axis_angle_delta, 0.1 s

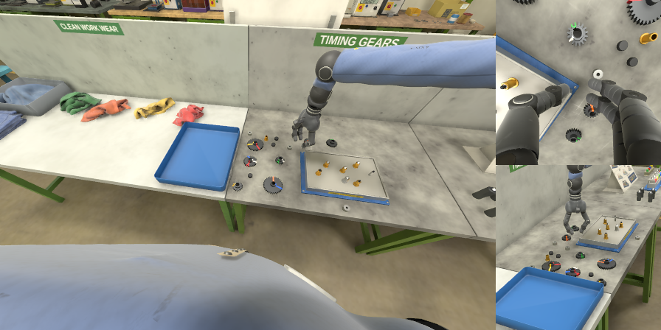R 767 -20 100, 1 2 -100, 75 66 2, 30, tips 0 -27 176, 15 26 178, -15 25 178. Base. Camera 126 22 707, 54 21 -81, 35 -93 0

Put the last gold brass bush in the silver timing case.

position: 1.5 5.7 -0.5; rotation: -0.13 -0.03 -0.99 3.5; gripper: 3.1; thumb: 0.0 0.0 0.0; middle: 0.0 0.1 -0.1
base: 0.0 0.0 0.0
